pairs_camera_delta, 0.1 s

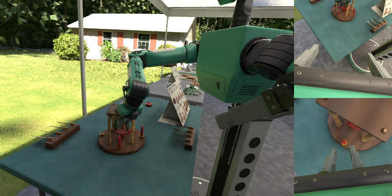R -110 123 726, -36 75 56, 74 -13 66, 31. L 164 28 242, -37 40 84, 90 -5 43, 110. Base. Camera 515, 8 -95 -30

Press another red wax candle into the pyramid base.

R: position x=+10 y=-50 z=+5 rotation rx=+1.2 ry=-13.3 rz=-4.2 | L: position x=+0 y=-1 z=+0 rotation rx=-0.1 ry=+0.0 rz=+0.0
